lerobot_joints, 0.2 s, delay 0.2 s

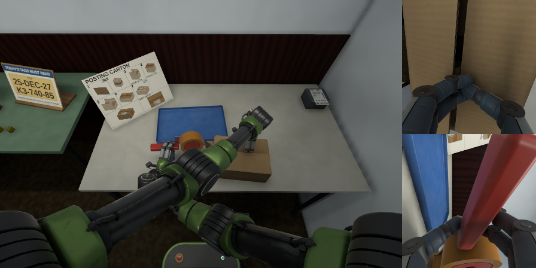R joints -57 26 46 -55 -71 84, 578 141 120, 97 -24 2, 3 19 98, 18, tips 0 -18 145, 12 21 147, -12 14 146. L joints -43 49 34 -17 -64 -136, 565 -217 118, -26 1 -97, 96 -7 -26, 0, tips 0 -1 141, 12 -4 144, -12 -4 145. Torso joints 665. Base. Head 0 55. Camera 105 2 900, 57 0 -82, 0 -100 0
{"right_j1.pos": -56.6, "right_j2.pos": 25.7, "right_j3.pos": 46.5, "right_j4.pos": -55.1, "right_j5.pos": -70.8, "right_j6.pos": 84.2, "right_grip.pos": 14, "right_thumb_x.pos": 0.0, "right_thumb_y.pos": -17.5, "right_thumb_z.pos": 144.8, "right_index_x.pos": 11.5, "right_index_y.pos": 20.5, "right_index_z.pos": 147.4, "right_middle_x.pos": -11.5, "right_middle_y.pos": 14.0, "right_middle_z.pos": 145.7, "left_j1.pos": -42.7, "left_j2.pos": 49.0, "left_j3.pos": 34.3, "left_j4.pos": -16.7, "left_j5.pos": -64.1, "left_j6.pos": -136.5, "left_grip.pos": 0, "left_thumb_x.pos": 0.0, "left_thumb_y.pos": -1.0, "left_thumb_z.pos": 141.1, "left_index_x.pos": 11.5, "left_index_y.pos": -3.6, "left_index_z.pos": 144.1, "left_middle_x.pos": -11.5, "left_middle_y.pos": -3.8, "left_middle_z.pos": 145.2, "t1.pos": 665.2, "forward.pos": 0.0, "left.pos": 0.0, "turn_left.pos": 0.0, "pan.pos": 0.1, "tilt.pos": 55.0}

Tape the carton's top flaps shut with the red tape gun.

{"right_j1.pos": -56.5, "right_j2.pos": 28.5, "right_j3.pos": 38.1, "right_j4.pos": -57.0, "right_j5.pos": -68.2, "right_j6.pos": 88.6, "right_grip.pos": 2, "right_thumb_x.pos": 0.0, "right_thumb_y.pos": 2.7, "right_thumb_z.pos": 136.1, "right_index_x.pos": 11.5, "right_index_y.pos": -2.4, "right_index_z.pos": 137.7, "right_middle_x.pos": -11.5, "right_middle_y.pos": 2.4, "right_middle_z.pos": 140.9, "left_j1.pos": -42.8, "left_j2.pos": 49.2, "left_j3.pos": 32.9, "left_j4.pos": -17.2, "left_j5.pos": -63.2, "left_j6.pos": -135.9, "left_grip.pos": 0, "left_thumb_x.pos": 0.0, "left_thumb_y.pos": -14.8, "left_thumb_z.pos": 133.7, "left_index_x.pos": 11.5, "left_index_y.pos": 7.4, "left_index_z.pos": 138.6, "left_middle_x.pos": -11.5, "left_middle_y.pos": 11.6, "left_middle_z.pos": 137.5, "t1.pos": 664.9, "forward.pos": -0.2, "left.pos": 0.0, "turn_left.pos": 0.0, "pan.pos": 0.1, "tilt.pos": 55.0}
